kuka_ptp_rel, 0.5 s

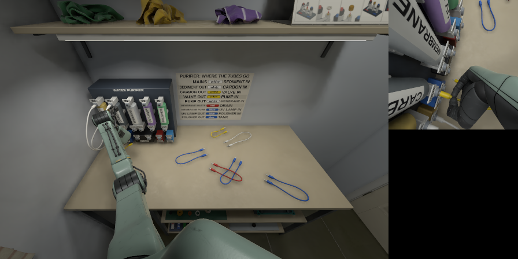R joints 29 51 64 -5 -95 142, 765 -399 141, 78 -10 -62, -62 -28 -73, 0, tips 22 45 129, 25 63 130, 8 53 80, -13 49 72. Torso joints 572. Base. Head -63 43. Camera 67 -74 758, 33 -66 -68, -89 -45 0

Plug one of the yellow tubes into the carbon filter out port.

PTP_REL {A1 0.49, A2 1.50, A3 -3.14, A4 0.23, A5 1.57, A6 -0.28}
GRIP(0.4)
SET_thumb({thumb_x 0.1, thumb_y 1.0, thumb_z -0.7})
SET_index({index_x 0.5, index_y -0.6, index_z -0.6})
SET_middle({middle_x 0.0, middle_y 1.1, middle_z -2.4})
SET_ring({ring_x 0.0, ring_y 2.1, ring_z -3.3})
